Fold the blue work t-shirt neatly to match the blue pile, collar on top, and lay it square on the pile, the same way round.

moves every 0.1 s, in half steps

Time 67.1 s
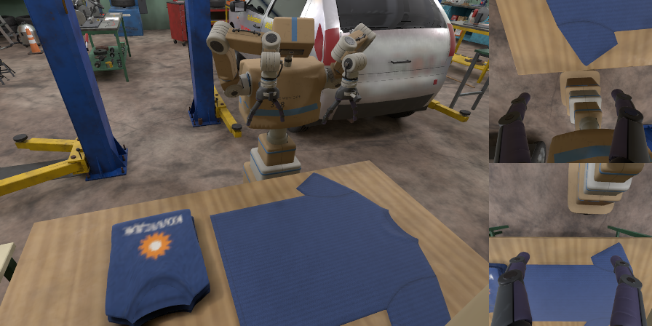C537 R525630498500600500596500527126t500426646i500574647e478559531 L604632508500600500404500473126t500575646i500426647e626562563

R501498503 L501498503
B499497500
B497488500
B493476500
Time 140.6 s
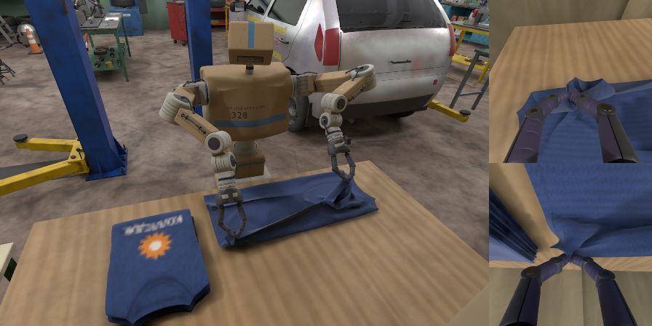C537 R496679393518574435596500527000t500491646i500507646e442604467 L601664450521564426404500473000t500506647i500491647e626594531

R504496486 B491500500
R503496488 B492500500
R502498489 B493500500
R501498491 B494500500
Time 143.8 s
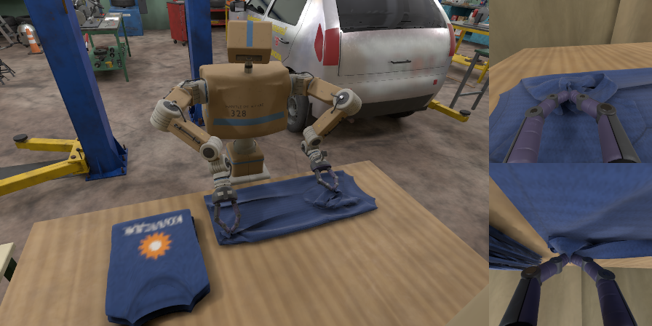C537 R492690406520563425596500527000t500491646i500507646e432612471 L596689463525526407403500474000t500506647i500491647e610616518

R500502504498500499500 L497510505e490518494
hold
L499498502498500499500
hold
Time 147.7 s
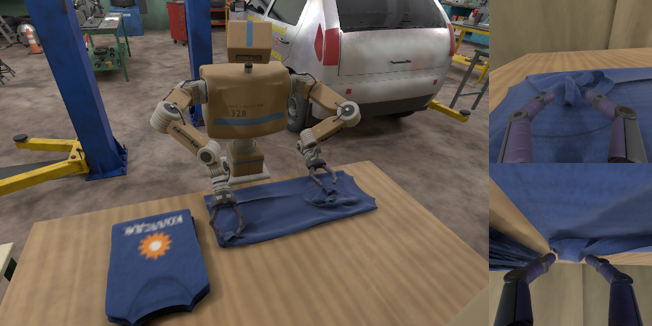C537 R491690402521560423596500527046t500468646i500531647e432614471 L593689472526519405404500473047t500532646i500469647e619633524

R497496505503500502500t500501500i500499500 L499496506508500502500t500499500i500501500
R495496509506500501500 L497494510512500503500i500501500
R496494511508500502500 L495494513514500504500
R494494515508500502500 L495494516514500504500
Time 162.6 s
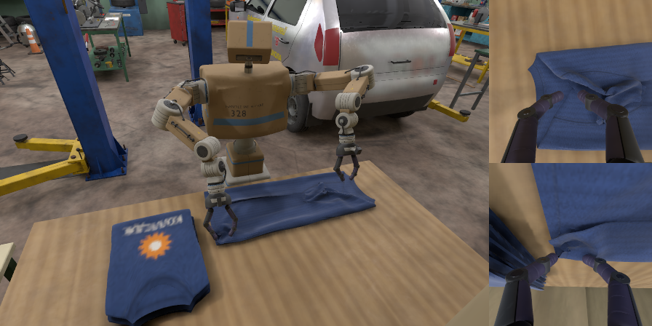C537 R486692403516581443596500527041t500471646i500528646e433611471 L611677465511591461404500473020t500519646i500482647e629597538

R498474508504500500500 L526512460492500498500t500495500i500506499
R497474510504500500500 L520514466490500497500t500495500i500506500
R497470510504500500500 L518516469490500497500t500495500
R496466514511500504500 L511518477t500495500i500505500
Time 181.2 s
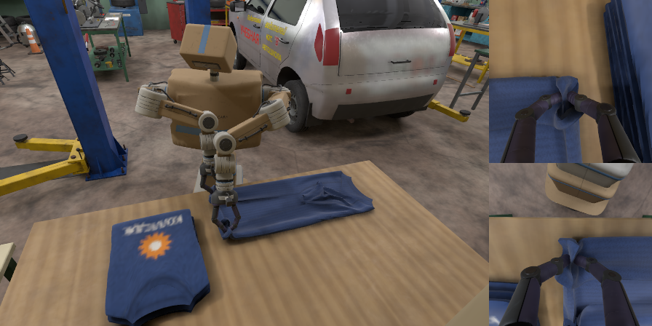C537 R472689455502600495596500527001t500494643i500511643e422599467 L487690406501590456404488473003t500502644i500482644e528605463

R488464500e491474507 L491464499495500516500
R487462499 L488460500496500519500
R485460498499500502500 L487458499495500520500t500476484
R479458497500500504500 L483458497494500522500
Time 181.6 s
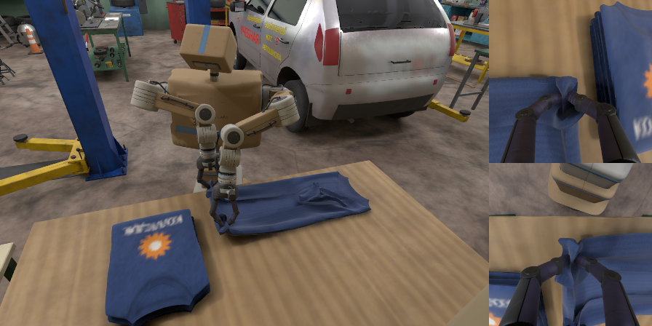C537 R470682455501600494596501527001t500494643i500511643e420593468 L485682406489588453407474474003t500502644i500483644e536602463

R474458496499500506500 L477458496494500522500
R469456493499500506500 L472456493494500522500
R465454493499500506500e480462514 L465454493493500524500
R461456491499500506500e482456519 L463456492493500524500i500535481
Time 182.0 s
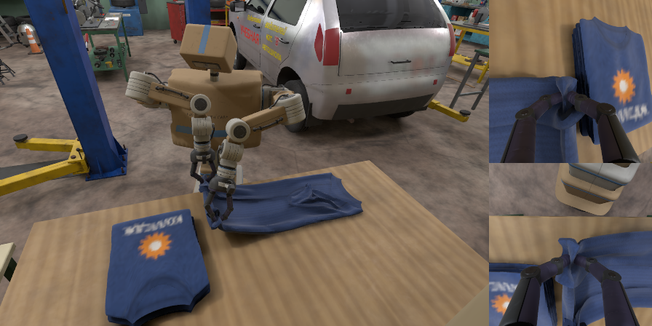C537 R463673453497600493596505527001t500494643i500511643e416587470 L478673404475583449412459475003t500502644i500483644e541600463

R461460491499500506500e483462518 L463460492493500524500
R465466493499500506500 L467466492495500520500
R467468492499500506500 L469468493493500519500
R471470494499500506500e491476516 L471472494494500518500
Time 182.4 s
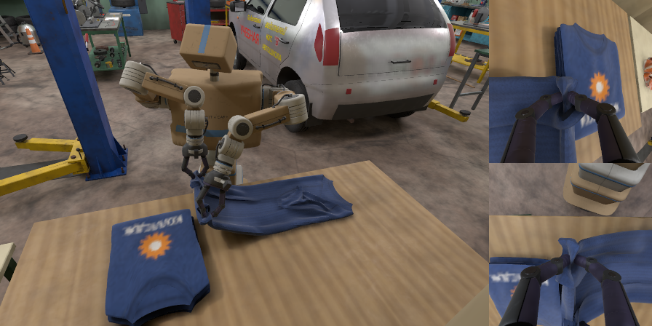C537 R456666451493599492596509527001t500494643i500511643e412580473 L471666402464576446419446477003t500502644i500483644e544600463

R473474495499500506500e495472520 L475474495495500516500
R474478496e495476516 L477476496496500514500
R477480496500502504500t500523486 L479480497495500513500
R479482497500500504500 L479484497496500511500
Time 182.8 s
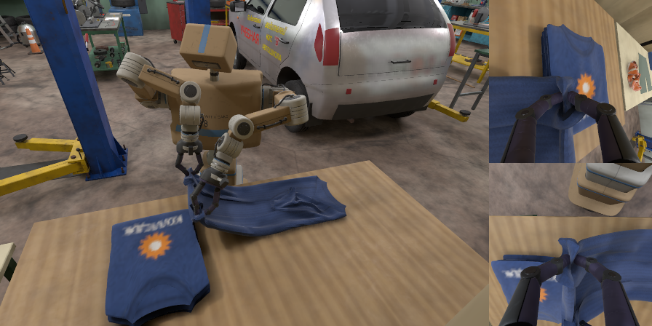C537 R451662450490599492596512526001t500494643i500511643e410575476 L466662400457571444425438479003t500502644i500483644e545601463

R480484498498500503500 L483486497497500510500
R485486498498500503500 L485486498497500510500
R487490499 L487490499498500508500
R493494500
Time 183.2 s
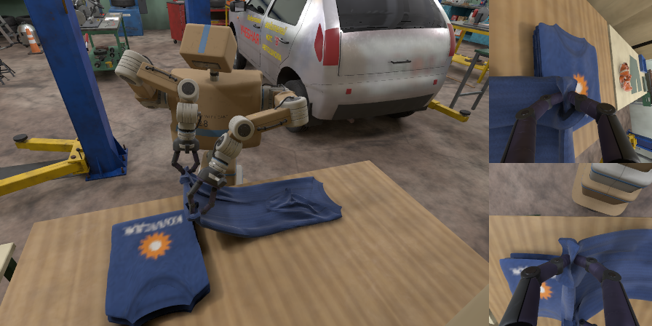C537 R448660449488599491595514527001t500494643i500511643e409573478 L463660399453568443428433479003t500502644i500483644e545602463

hold
L499496502
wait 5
R499496502 L498498503
hold
hold
R499498502
hold
hold
hold
hold
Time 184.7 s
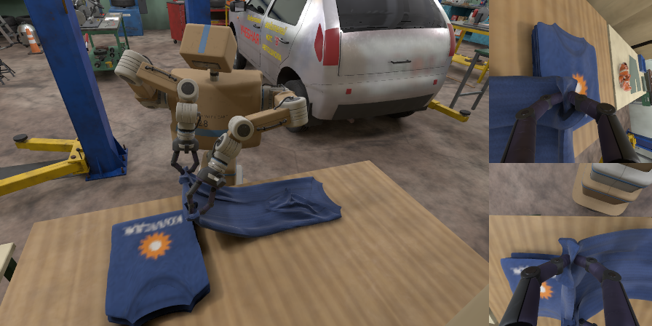C537 R448660448488599491595514527001t500494643i500511643e409573478 L463660399453568443428433480003t500502644i500483644e545602462

B499504500
B497513500
B494523500
B491532500
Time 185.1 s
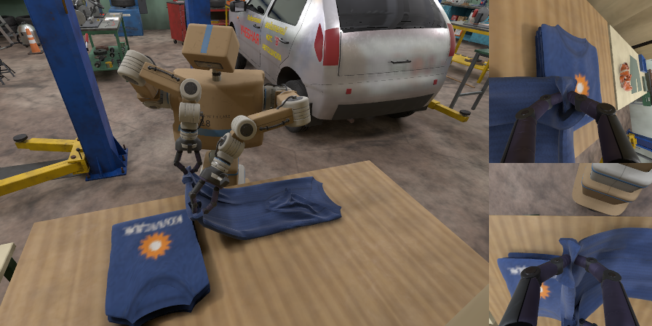C537 R452660450488599491595513527001t500494643i500511643e414573479 L467660401453568443428433479003t500502644i500483644e550602464

B489541500
B486549499
B485555500
B483561500
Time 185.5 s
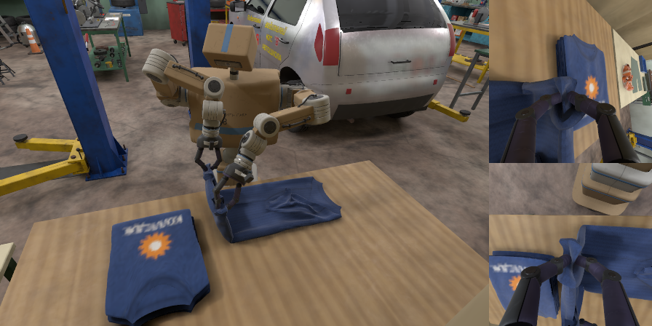C537 R471660455488599491595514526001t500494643i500511643e433573484 L486660406453568443428433480003t500502644i500483644e569602469

B483564500
B482567500
B481567500
B481566500
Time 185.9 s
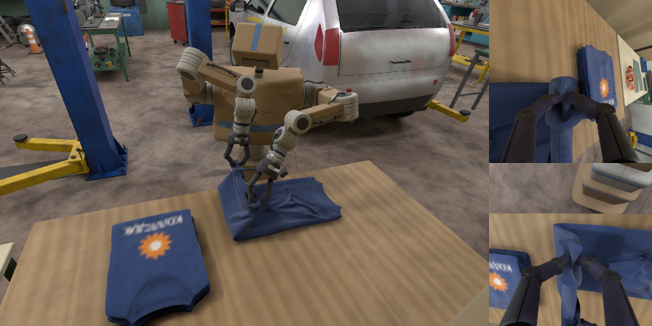C537 R499660462488599491595514526001t500494643i500511643e460573492 L514660413453567443429433480003t500502644i500483644e595602476

B482564500
B484560500
B485556500
B487549500
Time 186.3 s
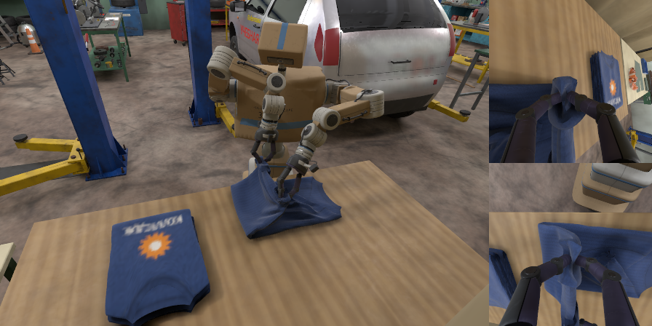C537 R524660469488599491595514526001t500494643i500511643e485573499 L539660420453567443429433480003t500502644i500483644e620602483

B489540500
B491532500
B494522500
B497513500
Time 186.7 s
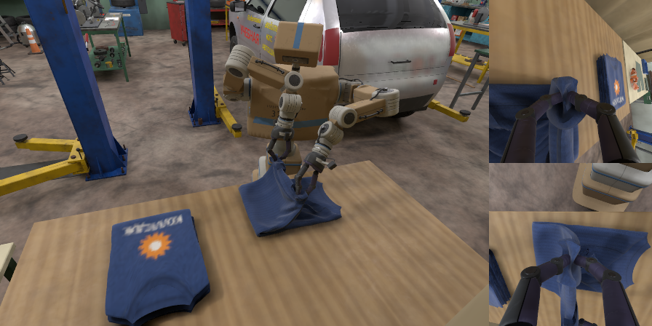C537 R537660473488599491595514526001t500494643i500511643e498573502 L552660424453567443429433480003t500502644i500483644e634602487

hold
hold
hold
hold
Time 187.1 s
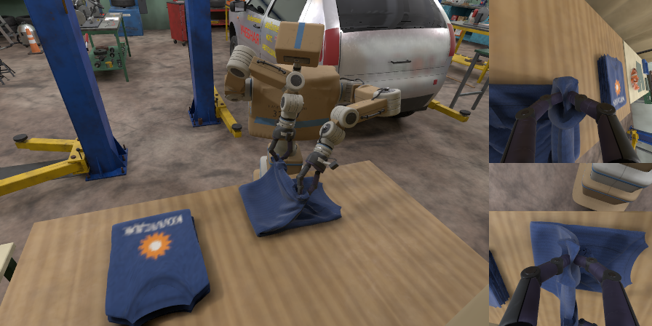C537 R538660473488599491595514526001t500494643i500511643e500573503 L553660424453568443428433480003t500502644i500483644e635602487

hold
hold
hold
hold
R504500505 L507500504499500502500
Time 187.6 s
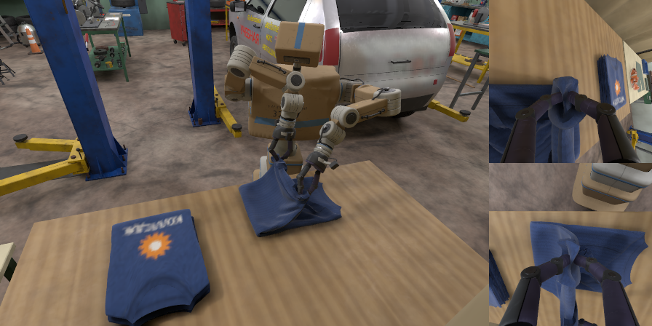C537 R538660473488599491595514526001t500494643i500511643e500573503 L553660424453567443429433480003t500502644i500483644e635602487

R510504506501500498500 L514504508500500504500
R517508507 L521508508498502508500
R519510507499500497500 L523508509499502509500
R523512509499500497500 L524510510498502511500
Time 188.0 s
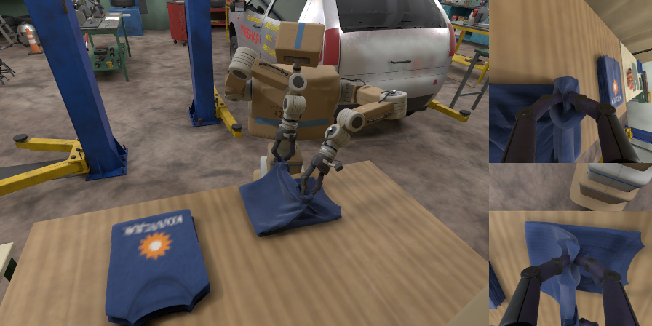C537 R542662474489599491596513526001t500494643i500511643e501574502 L557662426449565443432429481003t500502644i500483644e642605487

R522512510500500496500 L526512511498502511500
R524514510 L531518511497502512500
R524518510502500497500 L531518511499502513500
R526522511502500497500 L533522510499502513500
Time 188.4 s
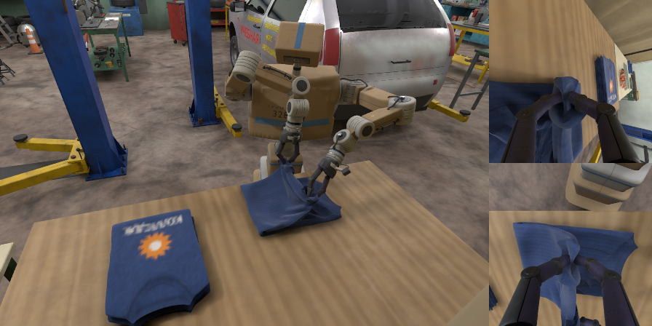C537 R547666476492599492596510526001t500494643i500511643e504577500 L564666427443559443438423482003t500502644i500483644e652610489

R524522510500500496500 L531522511499504513500
R524524510500500496500 L531524511498504515500
R524524510501500494500 L529526510497502517500
R524526510 L527528509496502514500
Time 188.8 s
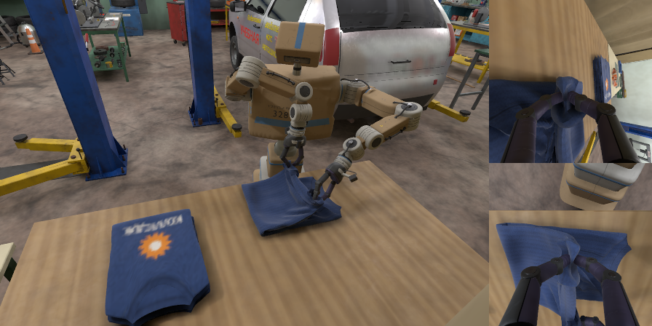C537 R553671477495600493596507526001t500494643i500511644e507581498 L570672429436552443446417484003t500502644i500483644e662618492

R523526509500500496500 L527528509497502512500
R520528509500500496500 L526530511498502511500
R518528508501500494500 L523530509498502511500
R517528507 L518530508497502510500
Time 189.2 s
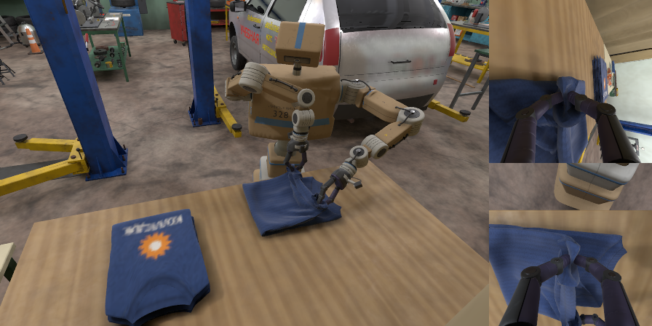C537 R557678479498600494596504527001t500494643i500511644e510585496 L575678430432547444452413486003t500502644i500483644e669626496

R515528506500500496500 L518530508497502510500
R514528508500500496500 L517528507497502510500
R512526507500498496500 L515526506498502508500
R510522506 L513524505499502506500
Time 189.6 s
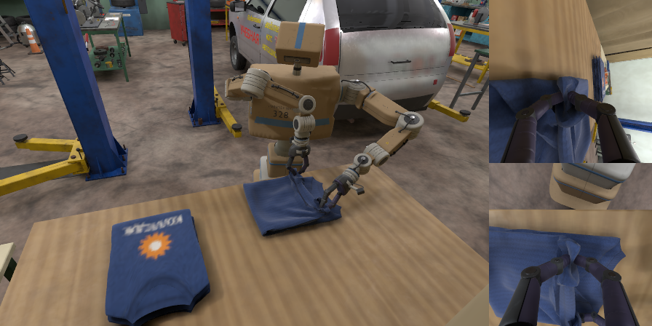C537 R561684480500600495596502527001t500494643i500511644e512590495 L579684431429542444457411488003t500502644i500483644e672632499

R509520505499500497500 L510522506499502506500
R507516504 L506520506499500506500
R504512505499500497500 L505514503499500506500
R501506503
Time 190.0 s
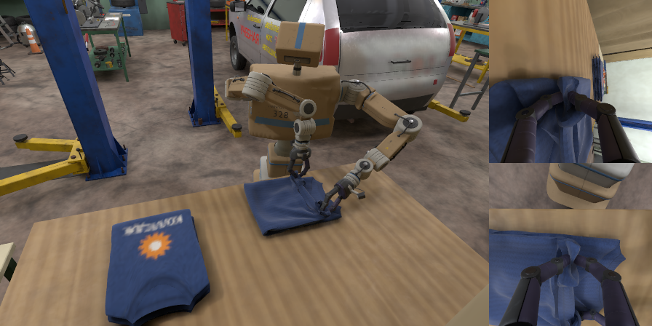C537 R562688480501600494596500527001t500494643i500511644e513593494 L580688432427538444461409489003t500502644i500483644e673636501

R499502502501500498500 L501500503
hold
hold
Rt500522487 L499496502501500498500t500476484i500534482
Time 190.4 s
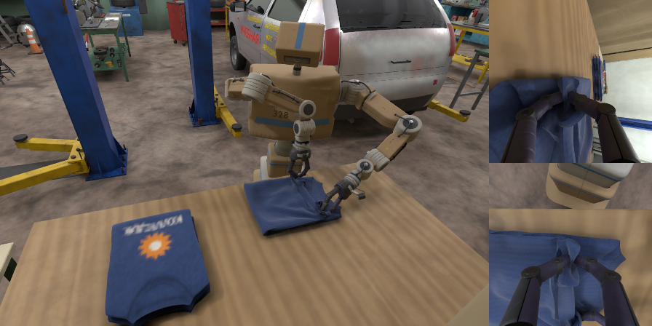C537 R562688480501600495596500527001t500494643i500511644e513593493 L580688432427538444461409489003t500502644i500483644e674637501

Rt500513493i500477488e502494504 L499494502500500496500t500487491i500525489
R498496503t500493500i500498499 L499490502500500496500t500508500i500505499
Rt500480503i500515503 L498490503500500496500t500524502i500490503
R498494503t500478503i500518503 L501488503502500497500t500525502i500486503
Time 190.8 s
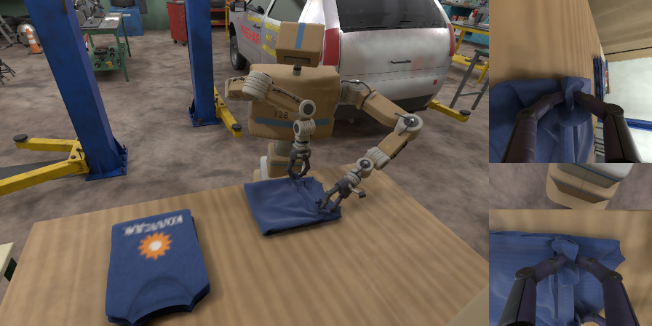C537 R562688480501600495596500527020t500481645i500517645e513592494 L580687432428541444458410489021t500518646i500481645e674635500

Rt500483502i500518503 L501488503502500497500t500520501i500485503
R497494501t500494500i500508501 L501486503501500494500t500507500i500494501
R499494502i500502500 L501486503502500492500t500500499i500499500e499478495
R499488502499500497500t500501500 L503482502503500490500t500498500e499474495
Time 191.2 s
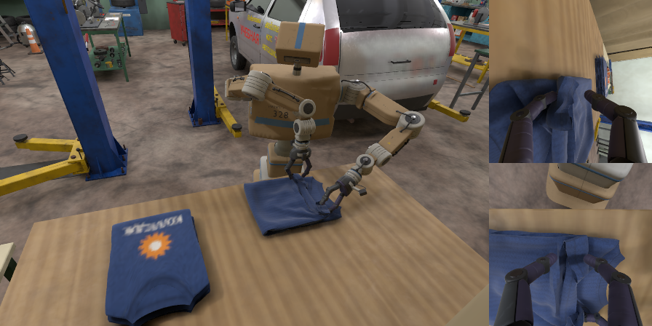C537 R562687480502600495596500527041t500471646i500529647e513592494 L581685432429545445455412487042t500530646i500471647e674632500

R499482502500500496500t500501500i500499500 L504482505502500489500e499472495
R499478502501500494500 L504480505502500489500
R498476503 L504478505504500489500
R498476503502500497500 L503476502504500489500
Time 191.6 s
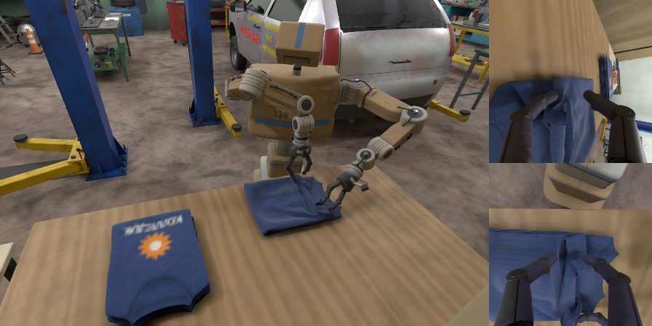C537 R563683480505600496596497527040t500471646i500528647e510590494 L583682433433551446448416485041t500529646i500472647e674626499

R499478502503500495500 L501476503503500488500
R497478501502500492500 L496476502502500485500
R493476500503500488500 L489474503504498481500
R489476498504500486500 L481474501505498480500
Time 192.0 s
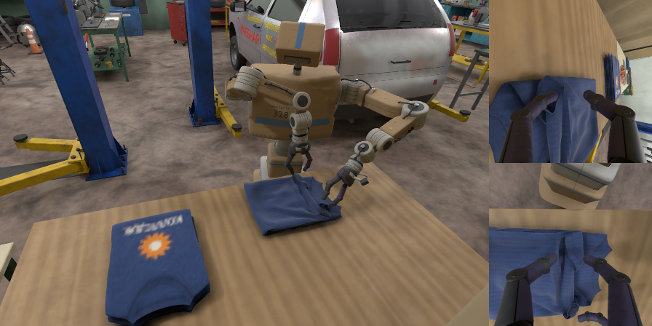C537 R562678480512599498596489527040t500471646i500528647e505588494 L582677433439559447440422483041t500529646i500472647e672619497

R486476496504500486500 L474474501503498479500
R484482495504500486500 L472476500503498479500
R484486495504500486500 L472480500503496479500
R481492496504500486500 L473488498504496481500
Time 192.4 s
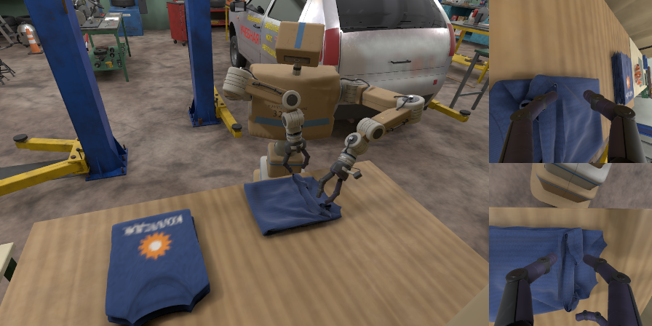C537 R560675479521598500594480526040t500471646i500528647e495588492 L577674432449568447429432480041t500529646i500472647e662611492

R481496496504500489500 L470494499503498483500
R480500495504500489500 L469498498502498485500
R476500493504500489500 L469500498501498487500
R475502492503500488500 L469502498501498487500
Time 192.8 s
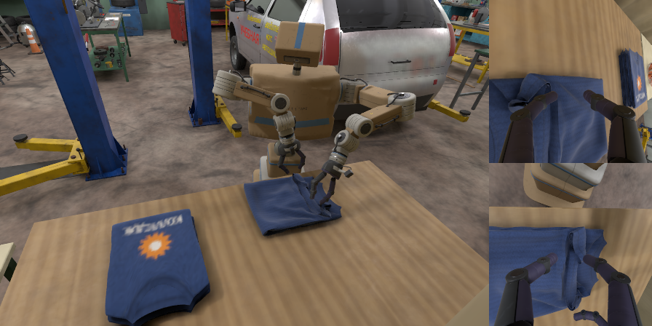C537 R556675477529596503592471526040t500471646i500528647e486590491 L571674431457574448423440478041t500529646i500472647e651607489

R473504491503500488500 L467504497501498487500
R472508493503500488500 L465510496501498487500
R472510493504500489500 L465512496502498489500
R481508496502500492500 L477508500500500493500
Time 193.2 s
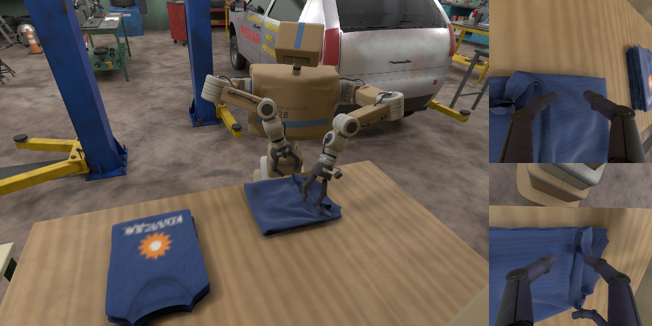C537 R550678475537593505589463525040t500471646i500528647e476595491 L564677430464577448419447477041t500529646i500472647e639606487

R494500499 L492500502499500497500
R501498503
hold
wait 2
L503498502
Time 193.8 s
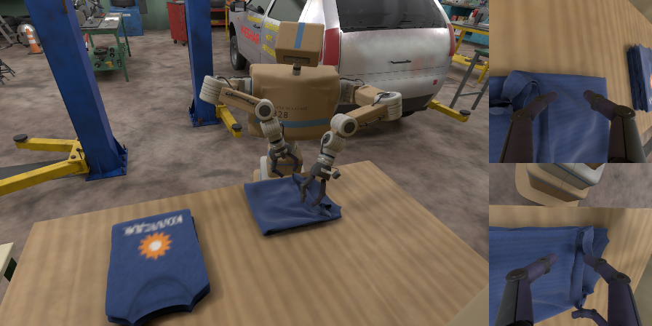C537 R550678475538592505589462525040t500471646i500528647e474596491 L564677430464578448418447477041t500529646i500472647e637606487

R503496502
L503498502
hold
hold
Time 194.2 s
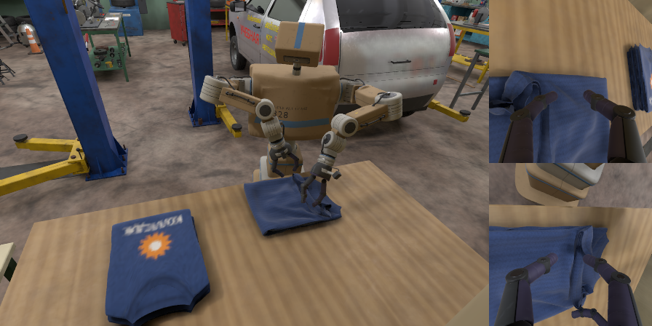C537 R550678475538592505589462525040t500471646i500528647e474595491 L564677430464578448418447477041t500529646i500472647e638606487

hold
R491498499500500504500t500488500i500512500 L493492500t500512500i500488500
R480498498497500510500t500476500i500524500 L486486496t500524500i500476500
R474498496496500514500t500467500i500534500 L478482494501500498500t500533500i500467500
R471500494495500516500t500466500i500532500 L475482495t500534500i500466500
